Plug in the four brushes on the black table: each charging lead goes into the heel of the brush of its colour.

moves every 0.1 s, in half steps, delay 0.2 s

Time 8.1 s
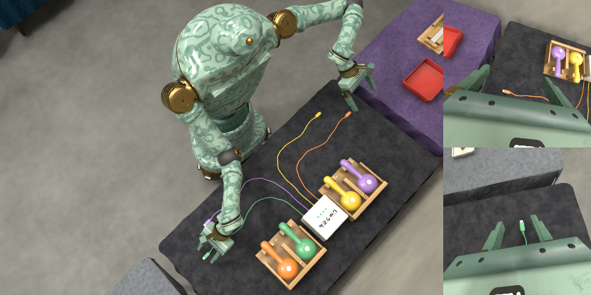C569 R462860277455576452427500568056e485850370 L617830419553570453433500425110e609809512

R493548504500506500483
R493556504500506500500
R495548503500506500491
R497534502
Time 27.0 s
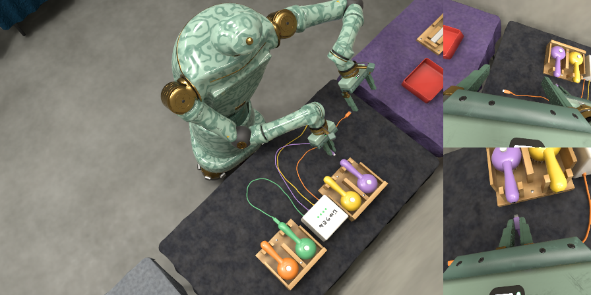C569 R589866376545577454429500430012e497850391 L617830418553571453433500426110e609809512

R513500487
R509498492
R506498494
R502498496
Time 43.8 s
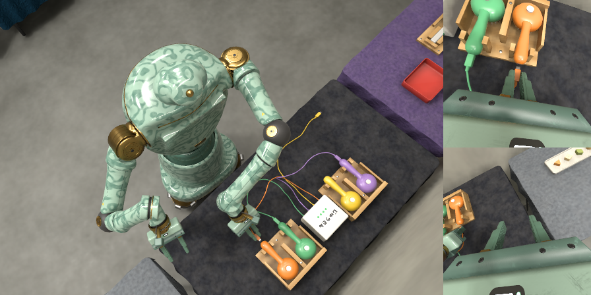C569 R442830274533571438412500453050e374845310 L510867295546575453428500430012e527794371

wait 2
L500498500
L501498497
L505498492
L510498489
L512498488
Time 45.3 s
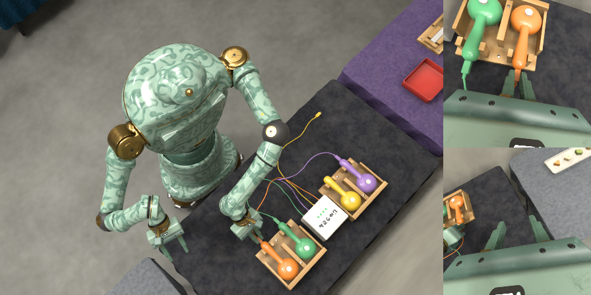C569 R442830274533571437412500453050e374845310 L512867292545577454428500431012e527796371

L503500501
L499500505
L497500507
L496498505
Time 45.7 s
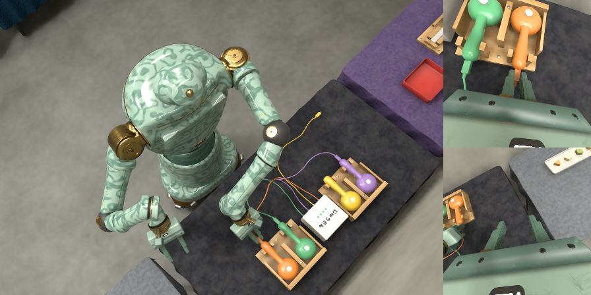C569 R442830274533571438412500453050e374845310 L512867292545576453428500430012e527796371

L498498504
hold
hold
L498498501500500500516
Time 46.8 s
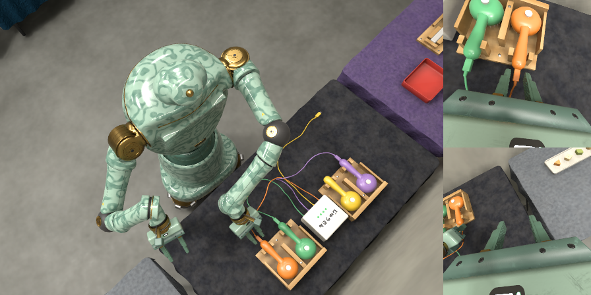C569 R442830274533571438412500453050e374845310 L512867293546575453428500430028e527795371

L521462567501484502500
L534468589501472502503
L545474599501466502500
L550480600503464501500
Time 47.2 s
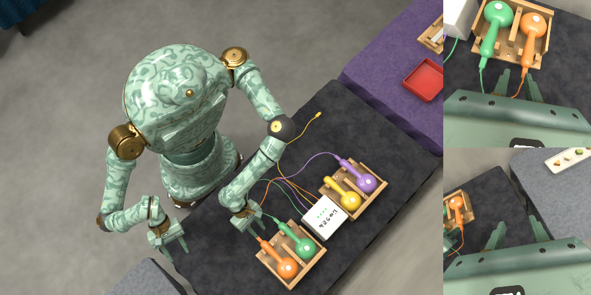C569 R442830274533571438412500453050e374845310 L514861301548576456432500426031e532789374

L552484604503464501500
L552488604502464499505
L554490603502464499500e538474540
L554492603503464501503e537478543
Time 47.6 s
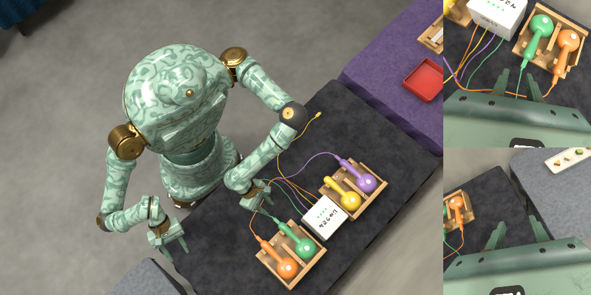C569 R442830274533571438412500453050e374845310 L524857322556577469453499412034e541781382

L554492603503464501500e541480550
L556492602503464501503
L556496602503464501500
L556498602501464502503
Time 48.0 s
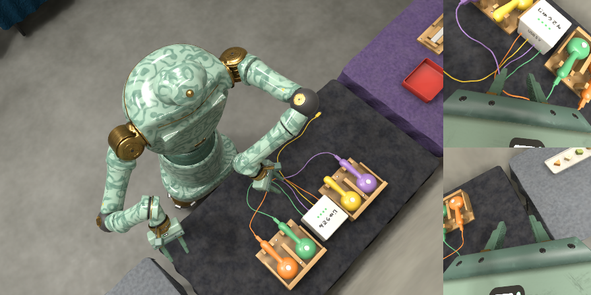C569 R442830274533571438412500453050e374845310 L535855344562577484476499403042e550776392

L556498602500462500500
L554498603502462499500
L554498603503464501500
L556500602501464502505
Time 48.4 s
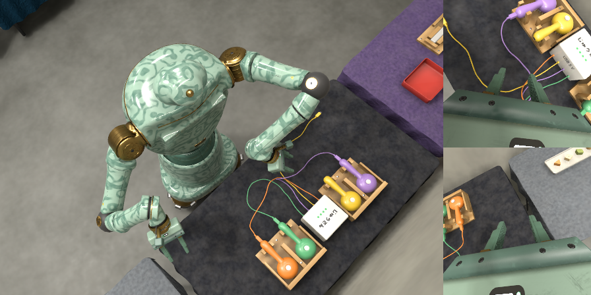C569 R442830274533571438412500453050e374845310 L546855363563578499499499400048e560775406

L556500599501464502500
L555502600502464499503
L555504600502464499500
L555504600500464500500e507506603
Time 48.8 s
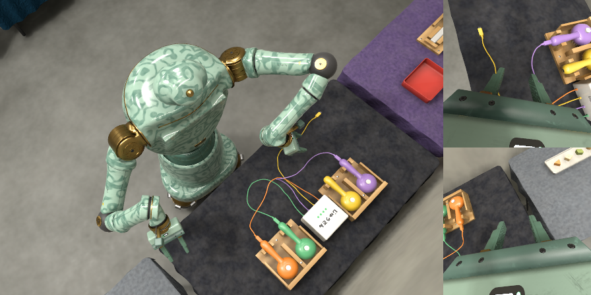C569 R442830274533571438412500453050e374845310 L559855387559579517528500404053e567775425

L555506597500466500500e501510604
L554508596500466500500e497532609
L552510588500468500500e494556608
L546512577502470499500e490558592
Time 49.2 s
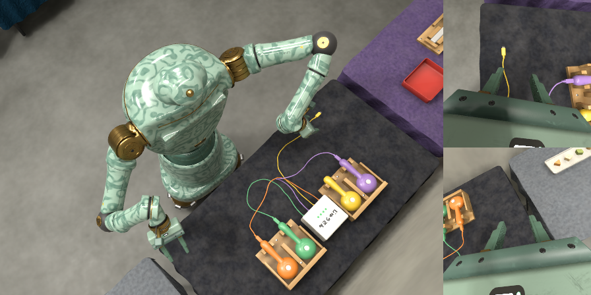C569 R442830274533571438412500453050e374845310 L571856408553579531552499414056e569777448

L531516556502478499500e487544557
L517514532502488499500e493528527
L507506517
hold
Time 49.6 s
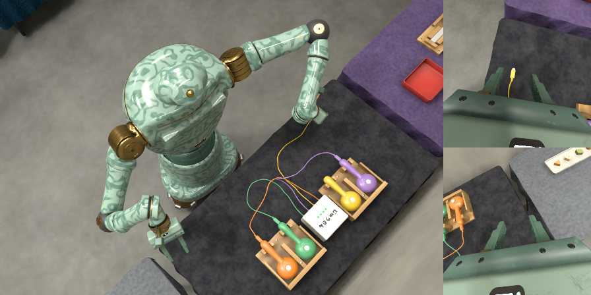C569 R442830274533571438412500453050e374845310 L581859424544580541568500427056e567789467

hold
hold
L500524504500500500491
L500548507500500500483e503526501
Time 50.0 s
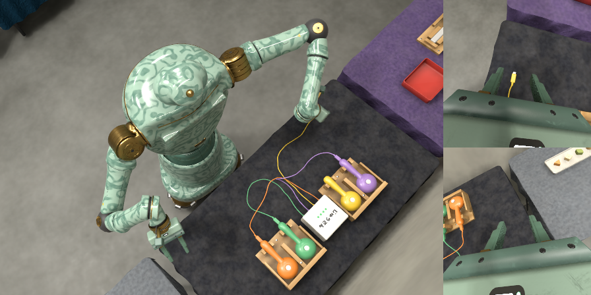C569 R442830274533571438412500453050e374845310 L582860426544579543570500428056e567790469

L500554507e504526495
L500550504500502500491
L499536503
L499522503
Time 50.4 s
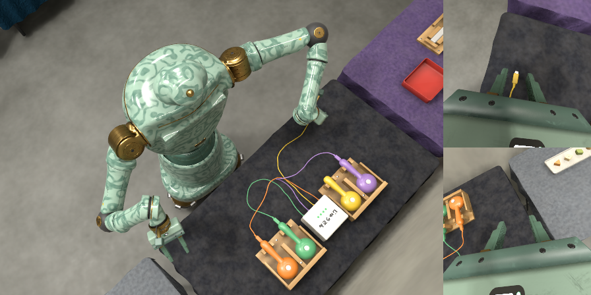C569 R442830274533571438412500453050e374845310 L582870427544579543569500428030e567794468

L500510500
L500504500
hold
hold
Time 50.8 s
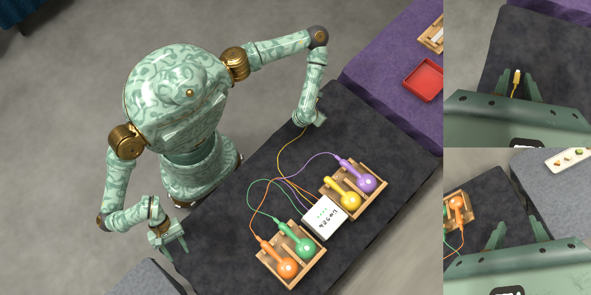C569 R442830274533571438412500453050e374845310 L582874427544579542569500428030e568796466

hold
L498504497500500500494
L496510493500502500490
L497510495
L497506499
L498504501
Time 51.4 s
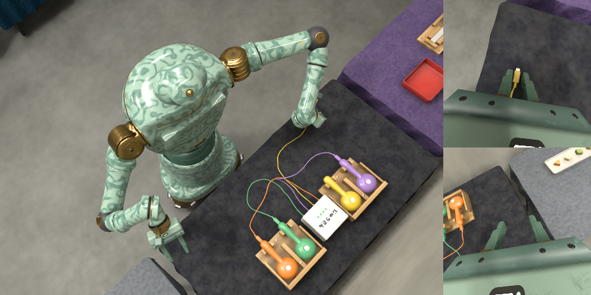C569 R442830274533571438412500453050e374845310 L582876426545579542568500427020e568796465

hold
hold
L500500500500500500480
hold
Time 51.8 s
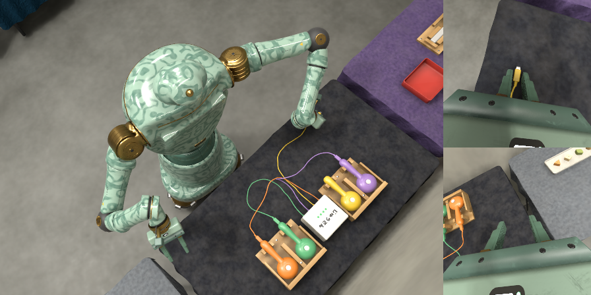C569 R442830274533571437412500453050e374845310 L582876426545579542568500427020e569796464

hold
hold
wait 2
L498480497498508501500
L498460492498516501500
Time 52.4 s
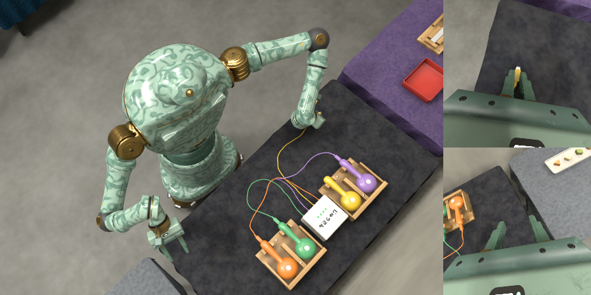C569 R442830274533571438412500453050e374845310 L582876426545579542569500427012e569796464

L495452484500524500500
L493452472500532500500e499460494
L487458459501536502500
L484464454501536502500
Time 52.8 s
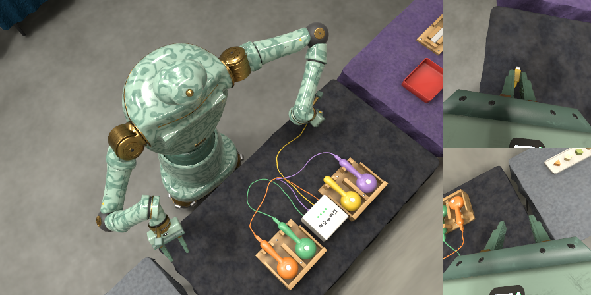C569 R442830274533571437412500453050e374845310 L581868423550579535557500418012e568793467

L482472450500538500500
L481480448499538498500e506478471
L481486444499538498500e506476466
L480490442498538501500e503482466
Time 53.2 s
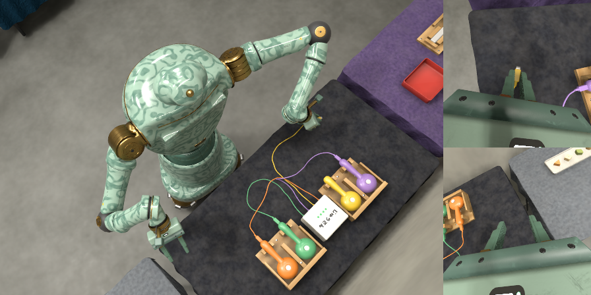C569 R442830274533571437412500453050e374845310 L577861413558579520532501405012e568787464

L481496441498538501500e504486467
L481498441498538501500e503488470
L481500441498538501500e502492468
L483502440500538500500e504494467
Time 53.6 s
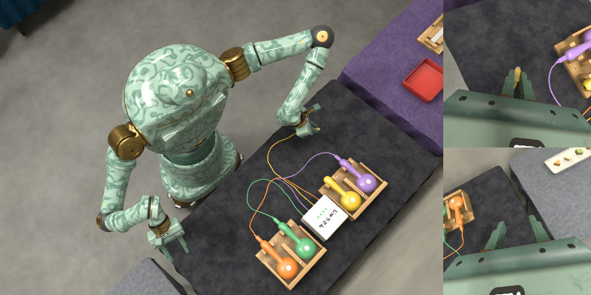C569 R442830274533571437412500453050e374845310 L573860400561579503504500400012e569782456

L485506439500538500500e501492467
L487508438498538501500e500494469
L489510439498538501500e504496475
L490510441498538501500e498502478
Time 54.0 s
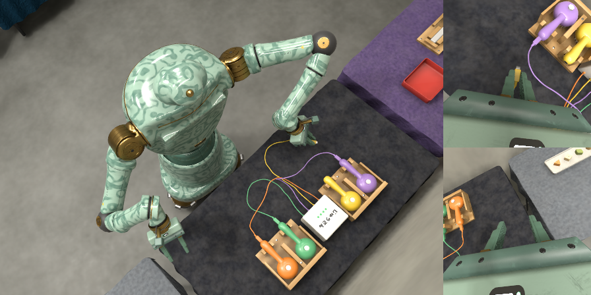C569 R442830274533571437412500453050e374845310 L570860388560579488479501402012e570780448

L493512441498538501500
L498514441498538501500e504520495
L503516442498536501500e507532503
L508516447498534501500e506536506
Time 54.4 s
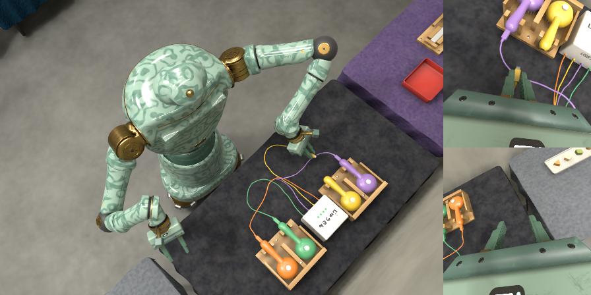C569 R442830274533571437412500453050e374845310 L568863373553579469449500414012e570780443

L514514457498530501500e504534511
L517510469499522498500e503528510
L515504482e503522510
L510500489498502501500
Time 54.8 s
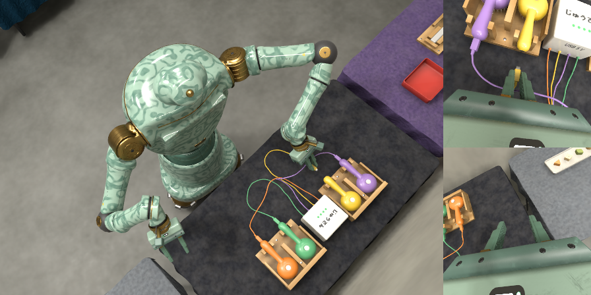C569 R442830274533571438412500453050e374845310 L570867362544579457430500429012e571787443

hold
L502500499
hold
L500498500
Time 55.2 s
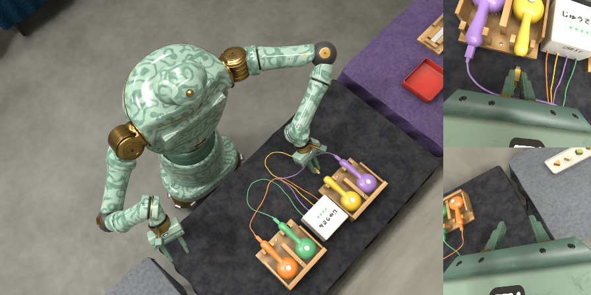C569 R442830274533571437412500453050e374845310 L572867360542579456428499430012e572790444

L501498502
L507498496
L513498490e501510497
L513498490e501514502
L512500493e501512502
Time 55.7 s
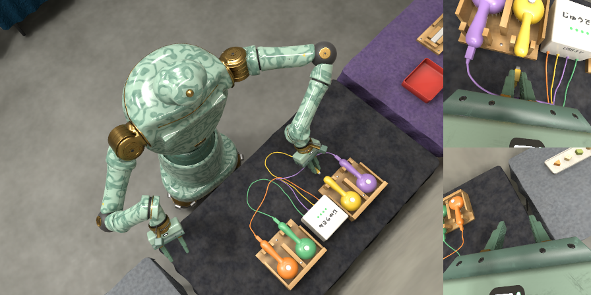C569 R442830274533571438412500453050e374845310 L572867360542579456428500430012e572790444

L509498495
L502498496
L501498497
hold
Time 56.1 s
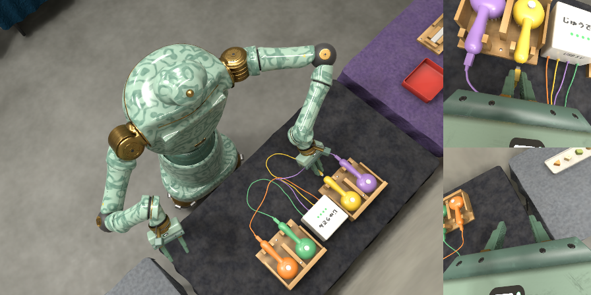C569 R442830274533571437412500453050e374845310 L575867357542579456428499430012e572792444

hold
L502498499
L501498497
L505498492
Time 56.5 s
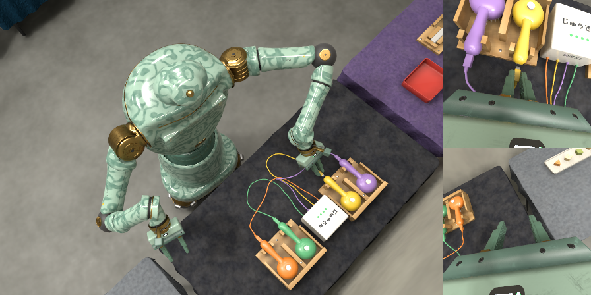C569 R442830274533571437412500453050e374845310 L575867357542579456428499430012e572792443

L510498489
L512498488
L512498488
L514498485
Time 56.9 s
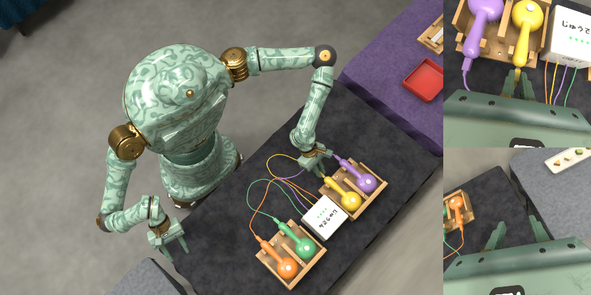C569 R442830274533571437412500453050e374845310 L577867355542580456428499430012e572792442

L516498484
L518498483
L516498484
hold
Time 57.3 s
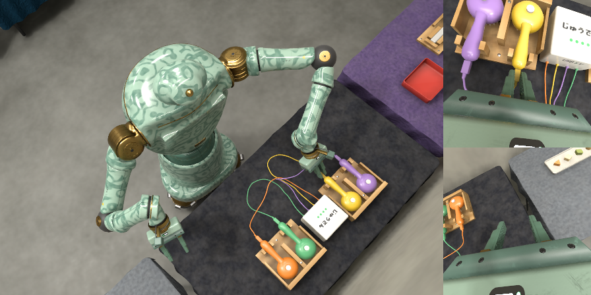C569 R442830274533571437412500453050e374845310 L577867354541580457428500430012e572792441

hold
L509498492
L502498499
L498500501
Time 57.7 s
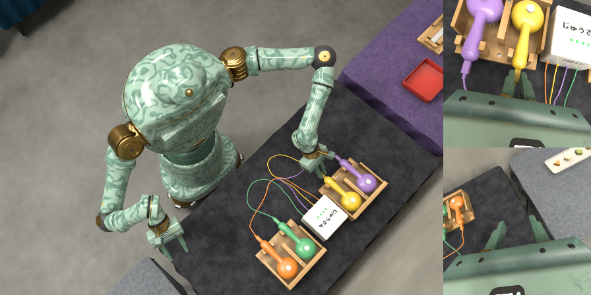C569 R442830274533571437412500453050e374845310 L577867354541581457428500430012e572792441

L495500503
hold
hold
hold
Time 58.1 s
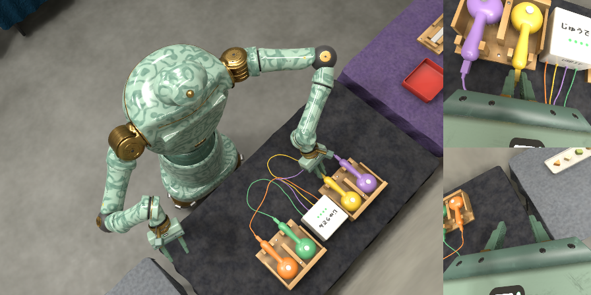C569 R442830274533571437412500453050e374845309 L577867354542579456428500430012e572792442

L499498503
hold
L498498501500500500516
hold
hold
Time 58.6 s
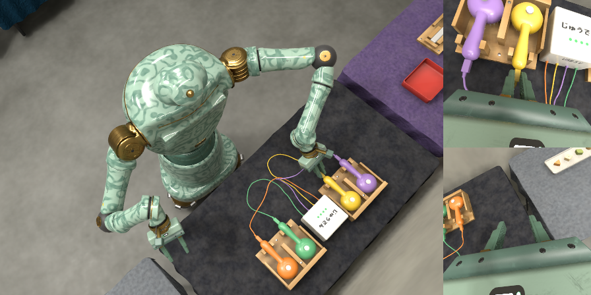C569 R442830274533571437412500453050e374845310 L577867355542579456428499430012e572792442

hold
L498490504
L490472511
L483450519500500500509
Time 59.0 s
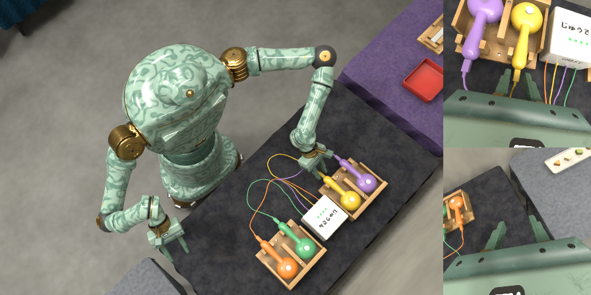C569 R442830274533571437412500453050e374845310 L577867355542579456428499430028e572792442

L474432527e494466534
L470424532500500500507e492462537
L467424534
L468434533502500499506
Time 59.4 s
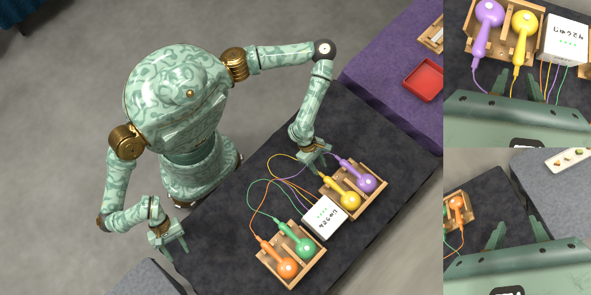C569 R442830274533571438412500453050e374845310 L573857359542579456428499430037e571788447

L473444530
L482462520
hold
L498498501
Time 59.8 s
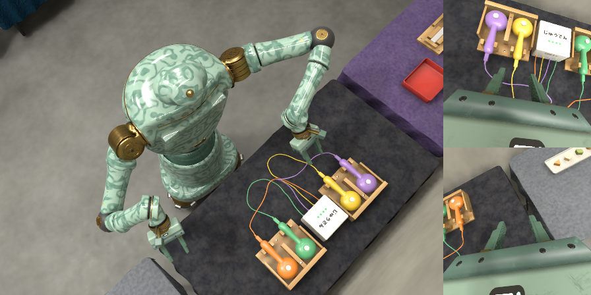C569 R442830274533571438412500453050e374845310 L567843366543579456428500431050e569783455

hold
hold
hold
hold
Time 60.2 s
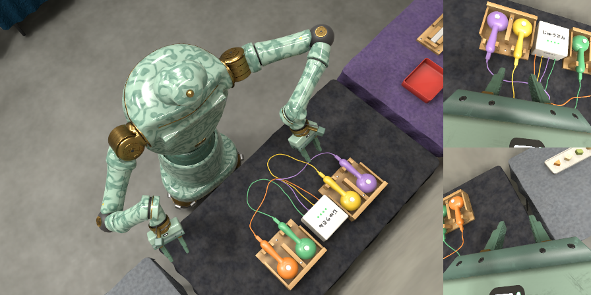C569 R442830274533571438412500453050e374845310 L566841367543579456428500431050e569782456

hold
hold
hold
hold
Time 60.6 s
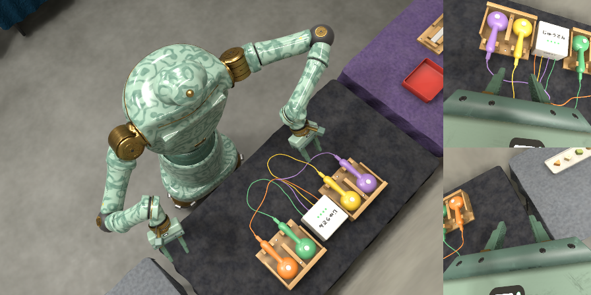C569 R442830274533571437412500453050e374845310 L566841367543579456428500431050e569782456

hold
hold
hold
hold
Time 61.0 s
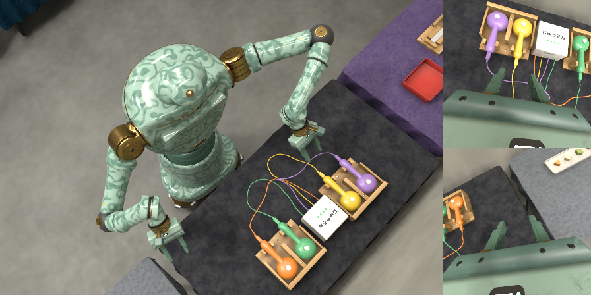C569 R442830274533571437412500453050e374845310 L566841367543579456428500431050e569782456

done
